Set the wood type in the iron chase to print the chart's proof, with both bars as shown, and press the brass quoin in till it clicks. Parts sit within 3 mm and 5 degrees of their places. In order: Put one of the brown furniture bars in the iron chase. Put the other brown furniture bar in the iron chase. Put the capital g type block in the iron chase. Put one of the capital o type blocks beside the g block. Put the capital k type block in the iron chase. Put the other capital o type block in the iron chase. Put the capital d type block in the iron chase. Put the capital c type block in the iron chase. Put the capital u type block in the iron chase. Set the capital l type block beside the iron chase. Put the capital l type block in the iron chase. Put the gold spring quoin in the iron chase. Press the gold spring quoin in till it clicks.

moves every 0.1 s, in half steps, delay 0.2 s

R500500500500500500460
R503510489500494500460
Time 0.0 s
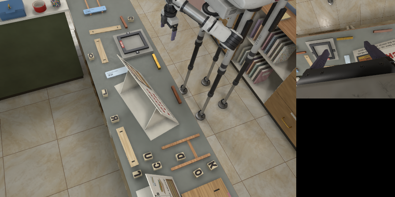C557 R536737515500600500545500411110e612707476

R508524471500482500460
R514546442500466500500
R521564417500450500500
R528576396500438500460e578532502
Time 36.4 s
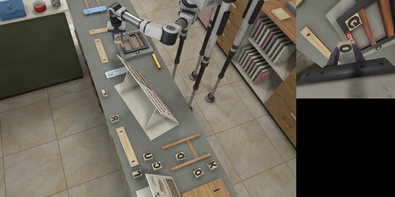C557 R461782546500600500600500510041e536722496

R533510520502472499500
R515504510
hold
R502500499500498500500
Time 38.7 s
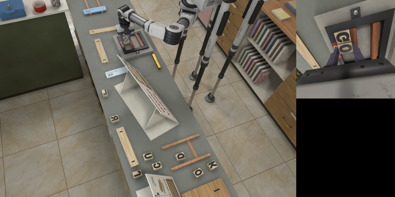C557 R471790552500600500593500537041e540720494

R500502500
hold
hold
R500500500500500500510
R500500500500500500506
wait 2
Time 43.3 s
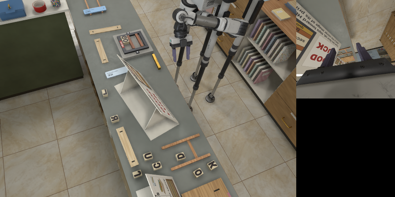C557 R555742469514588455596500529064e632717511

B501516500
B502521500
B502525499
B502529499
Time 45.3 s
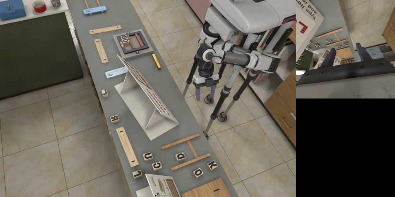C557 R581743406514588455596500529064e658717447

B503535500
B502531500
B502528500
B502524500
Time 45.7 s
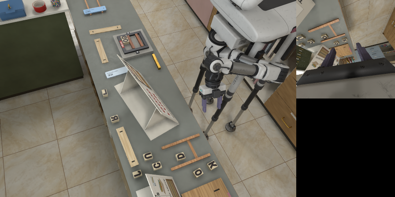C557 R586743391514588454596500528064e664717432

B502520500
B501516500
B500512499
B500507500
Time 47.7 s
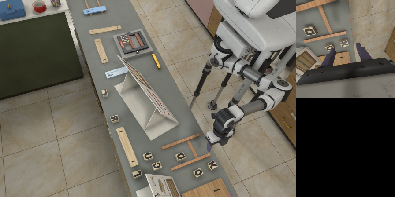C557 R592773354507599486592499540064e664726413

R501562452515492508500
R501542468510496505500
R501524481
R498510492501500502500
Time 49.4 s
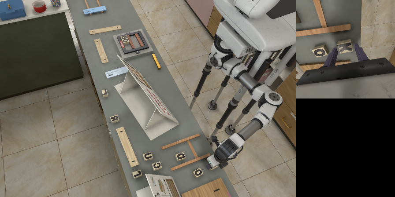C557 R595796343500600500588500547053e659741406

hold
R500500500500500500482
hold
hold
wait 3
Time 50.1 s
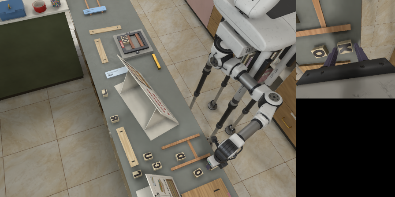C557 R595797343500600500588500547045e659742406

R500496500
R500482500
R496462507
R484440532
R470428561
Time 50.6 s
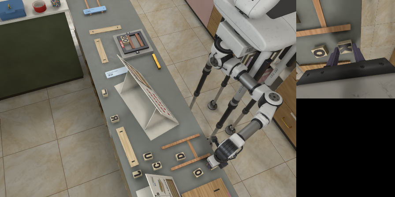C557 R595796343500600500588500547041e659741406

R456438590500502500500
R445458610
R440480622502502499500
R438494624
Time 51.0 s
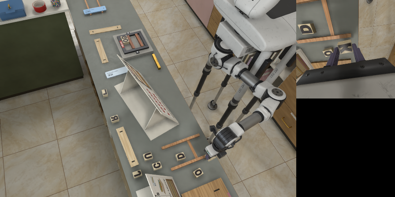C557 R589783353500600499589500547041e661735408

R437500625
R437502625502502501500
R438502624
R438502624502502499500
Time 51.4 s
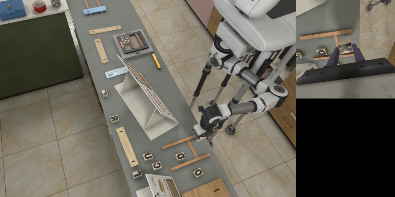C557 R577780378500600499589500546041e661731409

R437502625502502499500
R437502625
R436502623502502501500
R436500623
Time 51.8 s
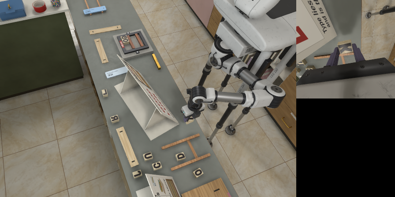C557 R564780403501600499590500544041e654728405

R438500622502502499500
R438500622502502499500
R436502623
R437502625502502501500
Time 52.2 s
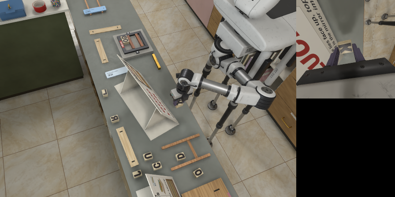C557 R551780427501600500590500543041e637722400

R436500623e355488497
R436498623501502502500e344510502
R436500623e344506516
R436500623501502502500e346498537
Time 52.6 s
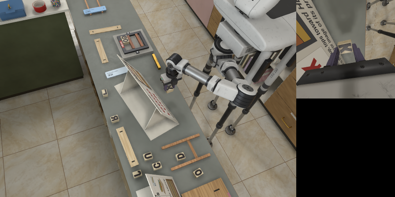C557 R539780452501600500591500542041e611717398

R436498623e345514547
R435498621502502499500e353516560
R435500621502502499500e367504572
R436500623
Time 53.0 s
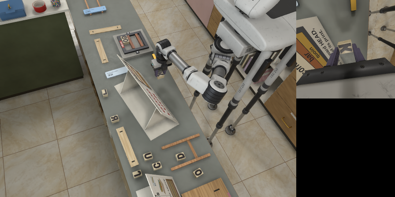C557 R527780474500600499591500541041e579718404

R436498623501504502500
R435500621
R435498621
R436500623502502501500
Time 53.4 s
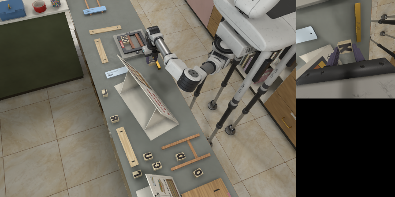C557 R513780502501600500592499540041e553718421

R437504619
R439510612
R447512597
R457514579501502502500
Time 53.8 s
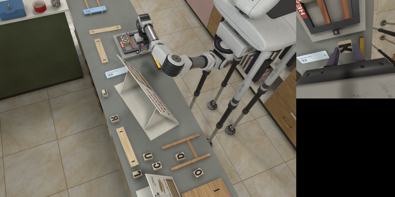C557 R500781527501600500592499539041e536719443

R471512550
R481508528
hold
R497502503
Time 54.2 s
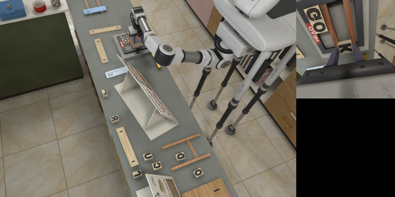C557 R492784543501600500593499538041e528722461

hold
R500500500
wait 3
R499502498
R499506498
R499512498500498500500
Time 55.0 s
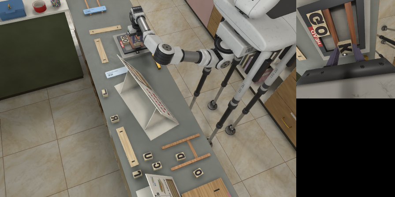C557 R491784545500600500593500538041e528722462

R500512500
R500512500
R500512500
R500512500
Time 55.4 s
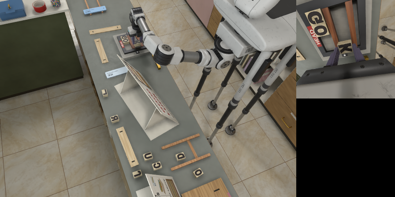C557 R491786544500600500592500539041e528723462

R500512500
R500512500
R499512498
R501512496
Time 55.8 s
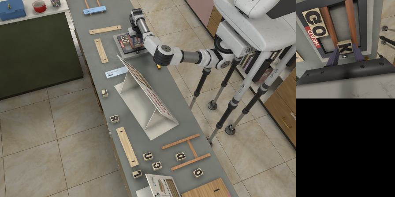C557 R491788544500600500592500539041e527724461

R503512495
R501508498
R501506498
hold
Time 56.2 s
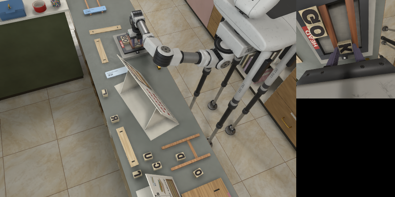C557 R491791544500600500592500538041e527725461

hold
hold
R501502498500500500510
R501502498500500500506
hold
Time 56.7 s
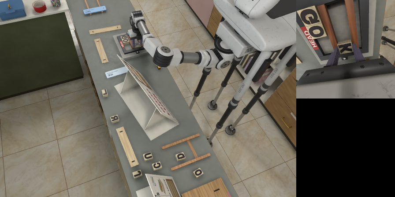C557 R491792544500600501592500538041e527725461

R499500498
R501492498
R504474491
R513452473
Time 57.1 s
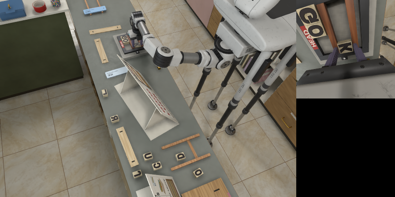C557 R491792544500600501592500538047e527725460

R527430444500498500500
R544422414500498500517
R556428392e553482395
R561448382499498498500e558506385
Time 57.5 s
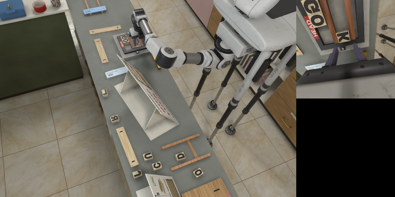C557 R495781536500600501592500539047e530720455

R562472378e567514387
R562490378498496499500e581506391
R564500377e590510394
R564502377
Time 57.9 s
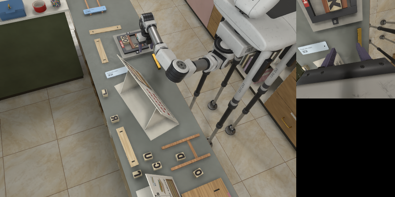C557 R507772513500600501592500540064e543719432

R562502378499498498500
R562502378e624504418
R562502378499498498500
R560500378498498499500
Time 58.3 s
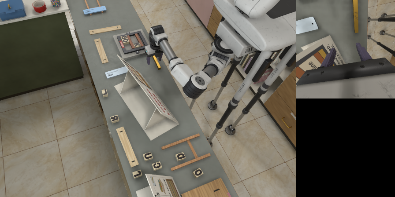C557 R519771488499600501591500542064e562721412

R560500378
R558502377499496498500
R558502377e641530469
R558500377e644516485
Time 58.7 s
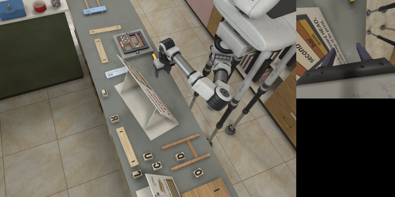C557 R530771466499600501590500543064e589725398

R557500375498498501500e647490505
R553500376e635494513
R551500375499496498500e618500518
R551500375e605492525
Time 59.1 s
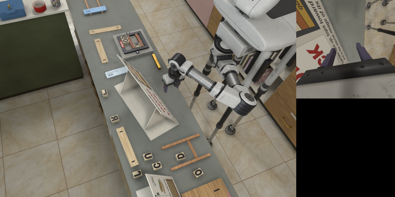C557 R543772438499600501589500545064e618728395

R548500373e589496526
R548498373498498501500e574506524
R546500374e560490526
R543500371498496501500e547484524
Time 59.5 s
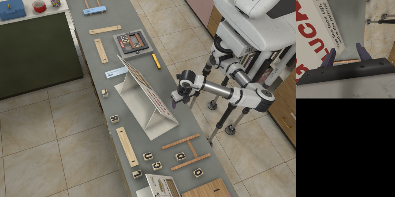C557 R554771413500600501589499546064e640727399

R541498369
R539500370
R537502368498498501500
R535512369
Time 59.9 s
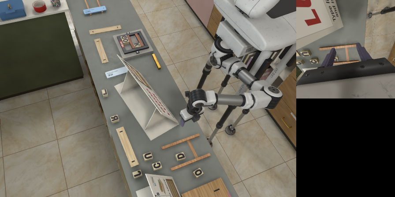C557 R563771387500600501588500548064e650727404

R532528368498496501500
R528544367
R524556368
R519558380498498499500
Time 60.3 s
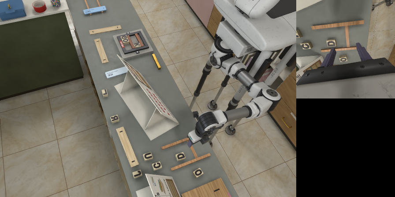C557 R571775360499600501587500549064e650730403

R514554398
R510544422
R504530451498498501500
R500516473
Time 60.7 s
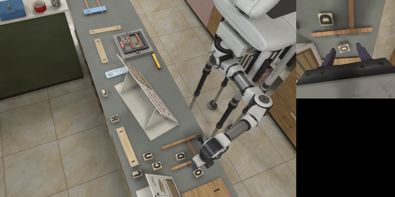C557 R575785340500600501586499550064e642736398

hold
R497502497
hold
hold
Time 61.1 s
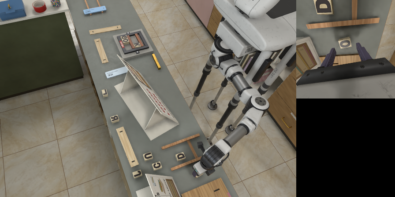C557 R576789333500600501586500551064e639738397

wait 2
R498514501
R499526502498500501489
R499534502
R498532501
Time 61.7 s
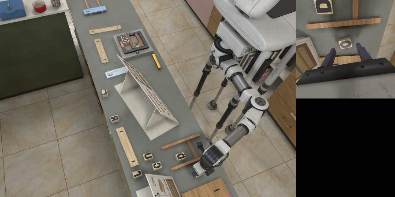C557 R575791333500600500586500551064e639739397

R498526501
R498516501
R500506500
R500502500
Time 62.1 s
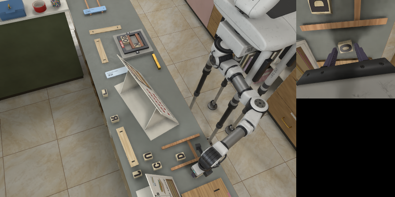C557 R575797333500600500586500551053e640742397

hold
hold
hold
R500500500500500500482
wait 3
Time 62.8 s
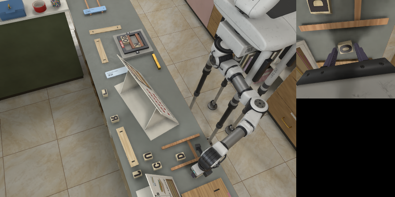C557 R575797333500600499586500551053e640742397

hold
hold
R500488500
R499470502
R495444520
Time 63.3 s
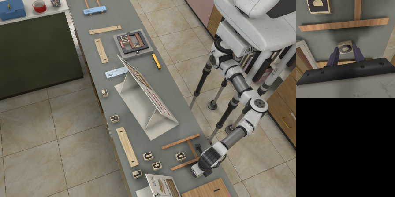C557 R575797333500600500586500551041e640742397

R488424551
R480408583502502499500
R472404610502502499500
R466408625502504499500
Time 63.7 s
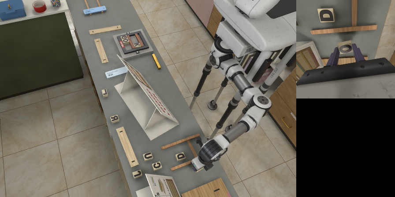C557 R573785339500600499586501551041e642737398

R463416632
R459434631502502499500
R457460631502502499500
R457482629
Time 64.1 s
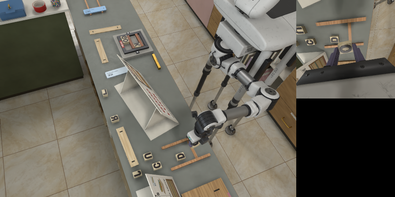C557 R566767364500600499587501549041e647727402

R457494629502502499500
R452500629502502499500
R450502627502504499500
R449502625
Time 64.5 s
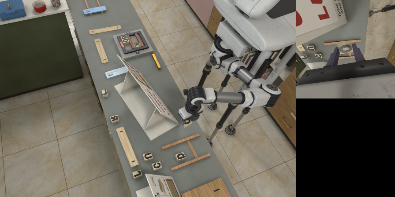C557 R557763389500600499588500548041e646722403

R447502626
R445502626502502501500
R445502625
R442500623502504499500e404488486
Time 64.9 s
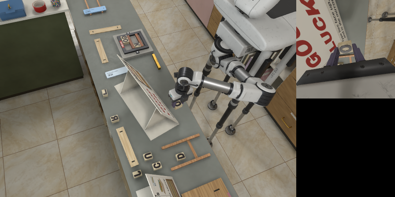C557 R547763415500600499588500547041e637717401

R440500624e387500485
R440500622
R439500620502502501500e375502501
R439500618502504501500e370504511
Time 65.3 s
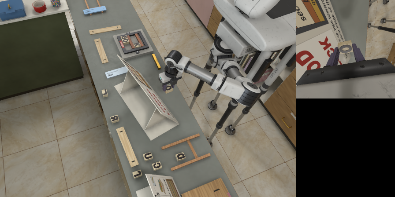C557 R535763440501600499589500545041e618714399

R437500619e362510521
R436500617501502502500e362510534
R436500617501502502500e368502547
R434500615e380488560
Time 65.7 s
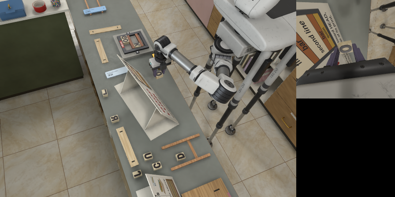C557 R522763464501600500590499543041e592713402

R432498616501504502500e379498571
R432498616e380518575
R432500616e387516585
R432504616502502499500
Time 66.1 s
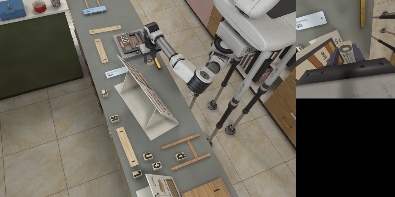C557 R509763487500600500591500541041e566713413

R429512614
R427528613502504501500
R427546613
R429560613
